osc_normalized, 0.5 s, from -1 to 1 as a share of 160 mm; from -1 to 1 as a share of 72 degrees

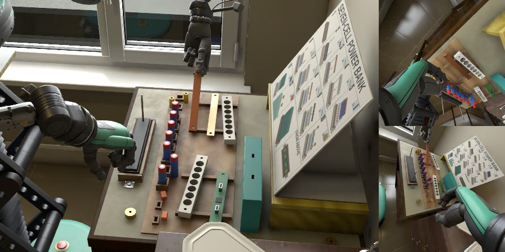R 399 -275 1015, 0 0 -100, 64 77 0, 25, tips 15 27 124, 24 67 125, 7 67 125, -10 40 66, -22 39 60. L 517 263 904, -7 -95 -30, -2 -30 95, 0, tips 16 -41 125, 25 -54 125, 7 -53 125, -10 -43 55, -22 -42 51. Base. Camera 626 -1024 1714, -8 79 -61, 99 11 0

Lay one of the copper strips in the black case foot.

[0.172, 0.688, -0.185, 0.028, 0.004, -0.161, 0.45, 0.000, 0.000, 0.000, 0.000, 0.000, 0.000, 0.000, 0.000, 0.000, 0.000, 0.000, 0.000, 0.000, 0.000, 0.000, 0.001, 0.054, -0.168, 0.026, 0.000, 0.000, 1.00, 0.000, 0.000, 0.000, 0.000, 0.000, 0.000, 0.000, 0.000, 0.000, 0.000, 0.000, 0.000, 0.000, 0.000, 0.000, 0.000, 0.000, 0.000]
